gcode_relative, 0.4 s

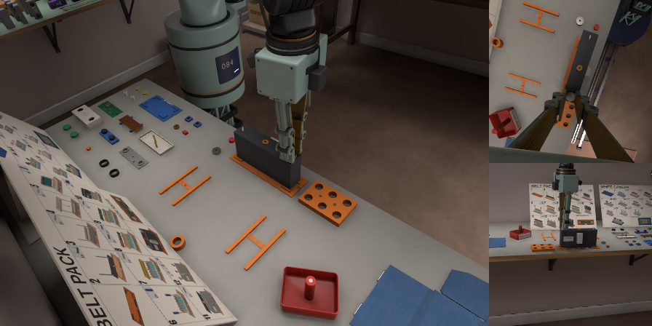R 728 -348 121, 0 0 -100, -17 99 0, 22. Base. Camera 1051 -761 606, -54 46 -71, 71 70 -9

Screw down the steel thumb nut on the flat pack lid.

G91 G1 X0.3 Y0.3 Z-0.1 A0.0 B0.0 C-12.3 S37.1
